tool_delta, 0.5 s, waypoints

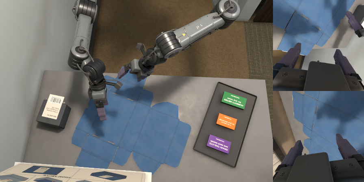R -202 969 267, 5 82 -57, -8 58 81, 94. L -87 969 426, -57 82 -6, -82 -57 -8, 94. Base. Camera 1903, -5 94 34, 100 6 0

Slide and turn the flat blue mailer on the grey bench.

R500524535 L500475535 B500500500
